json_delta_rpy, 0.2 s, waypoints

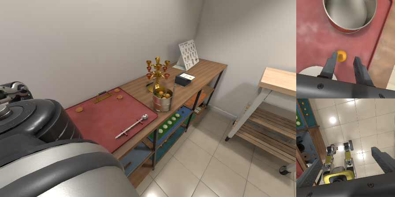R 367 -163 1254, 0 0 -100, 0 -100 0, 110. L -28 587 892, -3 -35 -94, -99 -13 8, 37. Base. Head 45 38. Camera 98 61 1315, 56 56 -61, 71 -71 0

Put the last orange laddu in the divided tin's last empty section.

{"right": {"position": {"x": 2.6, "y": -0.1, "z": -1.1}, "rotation": {"roll": 0.0, "pitch": 0.2, "yaw": 0.0}}, "left": {"position": {"x": 2.0, "y": 0.1, "z": 0.0}, "rotation": {"roll": 0.0, "pitch": 0.2, "yaw": 0.0}}, "base": {"forward": 2.6, "left": 0.0, "turn_left": 0.0}, "head": {"pan": -0.1, "tilt": 0.0}}
